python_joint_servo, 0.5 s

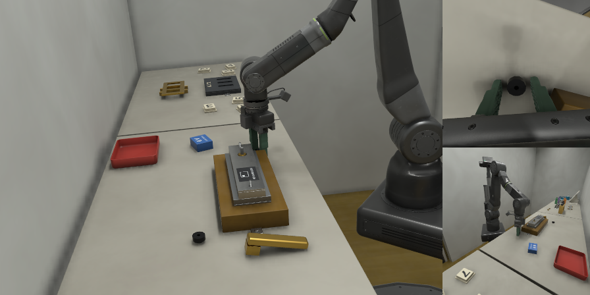R joints -34 24 98 0 58 -28, 435 178 865, 0 0 -100, -89 46 0, 41. Torso joints 329. Base. Camera -263 1185 1394, 59 -71 -39, -79 -61 -9
arm.servo_j([-0.602, 0.421, 1.709, -0.001, 1.011, -0.490])
arm.gripper.move(0.041)
torso.move(0.329)
base.move(0.000, 0.000, 0.000)

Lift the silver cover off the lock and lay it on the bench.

arm.servo_j([-0.602, 0.397, 1.686, 0.005, 1.060, -0.472])
